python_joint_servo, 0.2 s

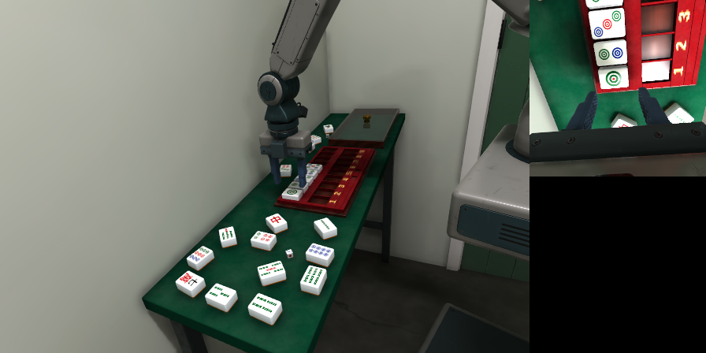R joints -39 43 -19 106 22 35 80, 518 207 72, 0 0 -100, -96 -28 0, 56. Torso joints 540. Camera 53 693 421, 68 -59 -44, -70 -70 -14
arm.servo_j([-0.679, 0.756, -0.330, 1.843, 0.391, 0.605, 1.399])
arm.gripper.move(0.056)
torso.move(0.540)

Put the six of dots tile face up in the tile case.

arm.servo_j([-0.813, 0.785, -0.336, 1.798, 0.402, 0.624, 1.530])
